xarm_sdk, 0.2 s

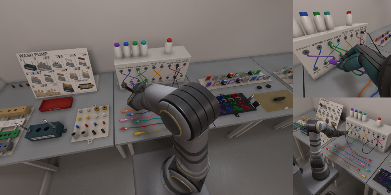R 522 123 162, 69 39 -61, 53 -85 6, 0, tips 13 32 104, 13 49 105, 6 37 57. Base. Head -10 51. Camera 14 146 675, 62 -11 -78, -17 -98 0
arm.set_servo_cartesian([522.2, 122.7, 161.5, 174.7, -52.5, 36.1])
arm.set_gripper_position(0)
arm.move_thumb(12.7, 32.3, 104.1)
arm.move_index(13.4, 48.7, 105.0)
arm.move_middle(5.6, 37.3, 57.2)
base.move(0.0, 0.0, 0.0)
head.move(-10.0, 50.9)

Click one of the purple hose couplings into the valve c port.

arm.set_servo_cartesian([536.4, 112.9, 158.6, 190.2, -51.3, 17.8])
arm.move_thumb(12.8, 35.5, 103.1)
arm.move_index(13.8, 45.7, 104.0)
arm.move_middle(5.6, 37.3, 57.3)
